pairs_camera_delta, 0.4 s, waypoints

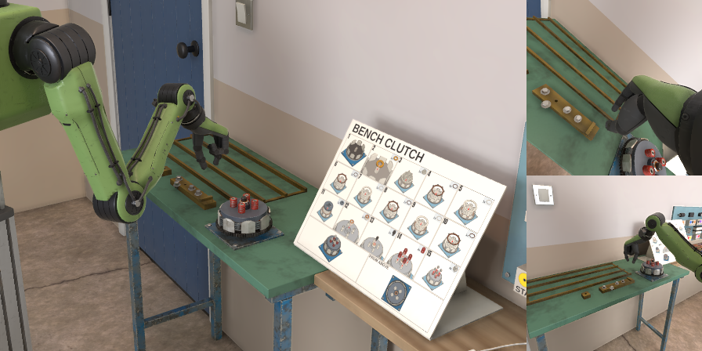R -134 -34 1903, 0 92 40, 74 -27 62, 11, tips 15 29 124, 15 66 125, 6 44 74, -10 40 66. Base. Camera 844, 1 -92 -40

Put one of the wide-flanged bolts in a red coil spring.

position x=-46 y=-6 z=+60 rotation rx=+0.0 ry=-14.9 rz=-6.3 grip=+1 thumb thumb_x=+0 thumb_y=+1 thumb_z=+0 index index_x=+0 index_y=+0 index_z=+0 middle middle_x=+0 middle_y=+0 middle_z=+0 ring ring_x=+0 ring_y=+0 ring_z=+0 | base forward=+0 left=+0 turn_left=+0.0
